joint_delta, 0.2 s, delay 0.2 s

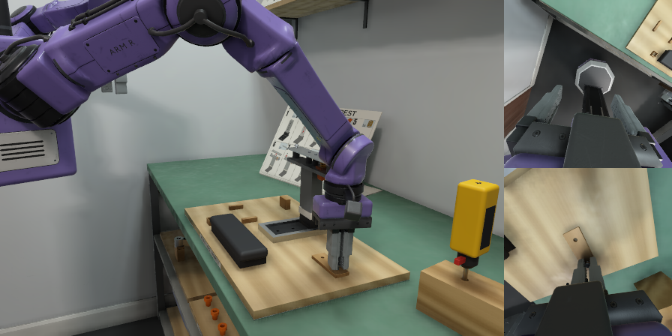R joints 135 50 -2 87 -31 -53 -49, 473 -511 43, 0 0 -100, 85 -53 -1, 10. L joints 143 51 74 128 95 111 -143, 320 139 339, 0 0 -100, 0 -100 0, 94. Torso joints 705. Base. Camera -57 -896 380, 62 74 -24, 77 -64 0

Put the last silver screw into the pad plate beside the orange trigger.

R597455456524566438598497 L500501500501500500499500 B500500500
